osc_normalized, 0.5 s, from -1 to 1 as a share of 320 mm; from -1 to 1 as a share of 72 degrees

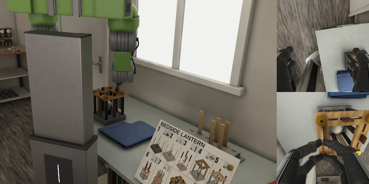R 599 19 258, 11 23 -97, -85 53 3, 0, tips 18 -8 146, 18 7 146, -18 5 145, -18 -5 145. L 470 422 341, 0 -1 -100, 75 -66 0, 126, tips 18 74 147, 18 -74 147, -18 -74 147, -18 74 147. Base. Camera -1037 -604 826, 90 26 -34, 29 -95 4

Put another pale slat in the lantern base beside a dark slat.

[0.000, 0.001, -0.103, 0.000, 0.000, 0.000, 0.99, 0.000, 0.000, 0.000, 0.000, 0.000, 0.000, 0.000, 0.000, 0.000, 0.000, 0.000, 0.000, 0.000, 0.000, 0.000, 0.000, 0.000, 0.000, -1.00, 0.000, 0.000, 0.000, 0.000, 0.000, 0.000, 0.000, 0.000, 0.000, 0.000, 0.000, 0.000, 0.000, 0.000, 0.000]
